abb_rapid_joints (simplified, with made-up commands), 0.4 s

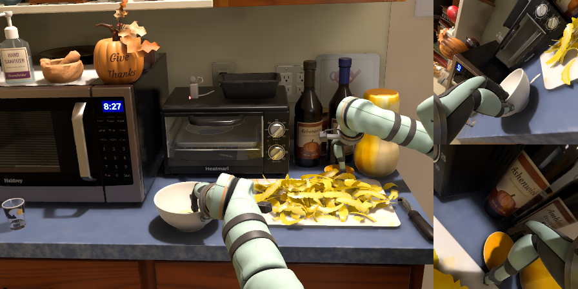R joints -36 66 70 122 108 -137 129, 256 -619 15, -1 5 -100, 7 -100 -5, 79, tips 12 -9 103, 18 81 105, 3 85 105. L joints 105 5 -59 59 72 -46 32, 580 -290 58, 22 -38 -90, -45 78 -44, 1, tips 13 -36 104, 17 -49 105, 3 -50 106. Torso joints 136. Camera 461 574 541, 9 -93 -35, -100 -8 -4
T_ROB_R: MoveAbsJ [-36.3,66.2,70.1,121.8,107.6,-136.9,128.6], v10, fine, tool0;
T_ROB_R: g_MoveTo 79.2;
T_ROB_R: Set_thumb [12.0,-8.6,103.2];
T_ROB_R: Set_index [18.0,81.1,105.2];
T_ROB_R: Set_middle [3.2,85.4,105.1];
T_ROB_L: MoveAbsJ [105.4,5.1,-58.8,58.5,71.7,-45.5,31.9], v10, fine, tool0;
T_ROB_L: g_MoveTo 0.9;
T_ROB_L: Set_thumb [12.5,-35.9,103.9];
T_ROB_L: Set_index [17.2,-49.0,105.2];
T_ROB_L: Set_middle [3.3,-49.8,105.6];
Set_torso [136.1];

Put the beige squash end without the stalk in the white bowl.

T_ROB_R: MoveAbsJ [-35.8,65.9,69.5,121.9,106.7,-136.7,128.4], v10, fine, tool0;
T_ROB_R: g_MoveTo 58.7;
T_ROB_R: Set_thumb [12.3,-2.7,104.5];
T_ROB_R: Set_index [18.0,79.2,105.1];
T_ROB_R: Set_middle [3.2,77.7,105.1];
T_ROB_L: MoveAbsJ [105.5,4.9,-58.8,58.1,71.8,-45.5,31.7], v10, fine, tool0;
T_ROB_L: g_MoveTo 0.0;
T_ROB_L: Set_thumb [13.2,-39.7,102.8];
T_ROB_L: Set_index [17.8,-46.6,104.6];
T_ROB_L: Set_middle [3.5,-47.3,104.5];
